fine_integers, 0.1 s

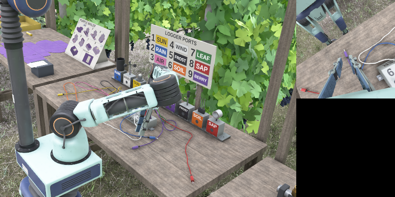R 404 39 97, -31 1 -95, 29 95 -9, 28. Base. Camera -454 -942 922, 60 66 -45, 75 -65 5
40441,3937,9670,-4295,-27934,583,2770,0,0,0

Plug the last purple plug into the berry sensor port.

40307,3580,8884,-2739,-27878,-218,2770,-3,1,0
